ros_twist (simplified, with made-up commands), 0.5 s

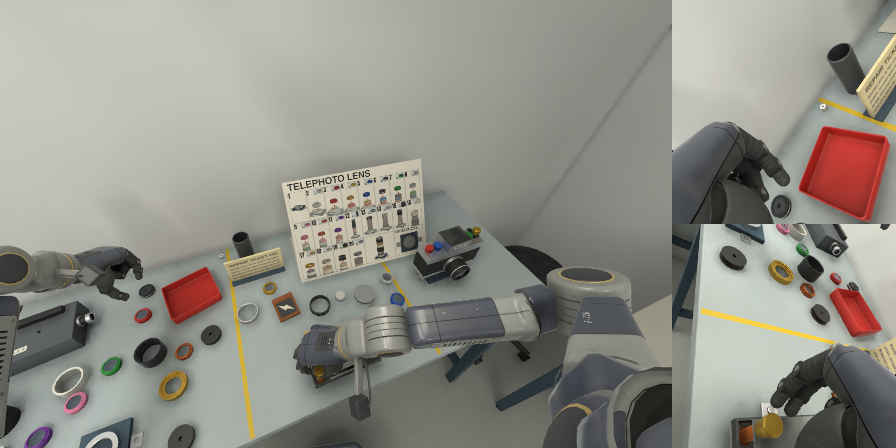R 306 5 78, 1 0 -100, 29 96 0, 31, tips 15 23 124, 23 69 126, 6 70 126, -10 40 66, -21 39 60. L 483 398 193, 0 0 -100, -99 17 0, 21, tips 15 -22 125, 15 -72 126, 6 -44 74, -10 -40 66, -21 -39 60. Base. Camera 114 -8 702, 70 -8 -71, -11 -99 0

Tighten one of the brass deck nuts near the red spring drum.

right_twist: {linear: {x: -0.005, y: 0.001, z: 0.015}, angular: {x: -0.01, y: 0.02, z: 0.75}}
right_gripper: {position: 0.031}
right_thumb: {thumb_x: 0.000, thumb_y: 0.000, thumb_z: 0.000}
right_index: {index_x: 0.000, index_y: 0.000, index_z: 0.000}
right_middle: {middle_x: 0.000, middle_y: 0.000, middle_z: 0.000}
right_ring: {ring_x: 0.000, ring_y: 0.000, ring_z: 0.000}
right_little: {little_x: 0.000, little_y: 0.000, little_z: 0.000}
left_twist: {linear: {x: 0.001, y: 0.000, z: 0.000}, angular: {x: 0.00, y: 0.00, z: 0.00}}
left_gripper: {position: 0.021}
left_thumb: {thumb_x: 0.000, thumb_y: 0.000, thumb_z: 0.000}
left_index: {index_x: 0.000, index_y: 0.000, index_z: 0.000}
left_middle: {middle_x: 0.000, middle_y: 0.000, middle_z: 0.000}
left_ring: {ring_x: 0.000, ring_y: 0.000, ring_z: 0.000}
left_little: {little_x: 0.000, little_y: 0.000, little_z: 0.000}
cmd_vel: {linear: {x: 0.000, y: 0.000}, angular: {z: 0.000}}
